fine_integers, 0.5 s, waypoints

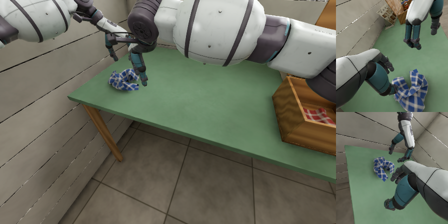R 699 280 138, 0 -1 -100, 77 63 -1, 70, tips 22 13 153, 30 103 155, 6 103 155. L 830 442 141, -1 0 -100, -48 88 0, 50, tips 21 -23 153, 30 -93 155, 6 -93 155. Base. Camera 252 24 441, 66 21 -72, 30 -95 0
69929,27990,13771,13428,28389,-125,7034,2167,1265,15320,3021,10338,15490,627,10339,15464,83026,44225,14062,7756,-30362,40,5023,2113,-2253,15325,2990,-9290,15458,580,-9341,15466,0,0,0

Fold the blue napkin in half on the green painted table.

69399,29771,13512,13480,28311,-55,7087,2163,1288,15321,3030,10411,15431,624,10334,15469,84027,50630,13418,7846,-30380,-61,5026,2100,-2248,15323,2986,-9271,15452,559,-9400,15469,-6,-4,-2
